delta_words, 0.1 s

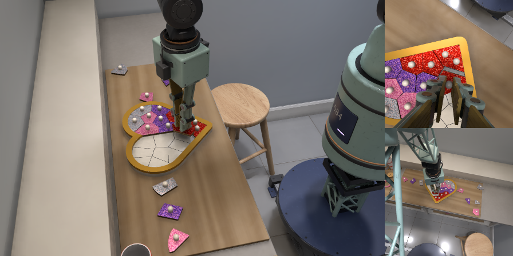R -31 701 752, 0 100 0, 61 0 -80, 12. Base. Camera 783, -1 70 72, 100 1 0

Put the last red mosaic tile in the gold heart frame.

R right 0 tipaway 0 close 12 B500500500
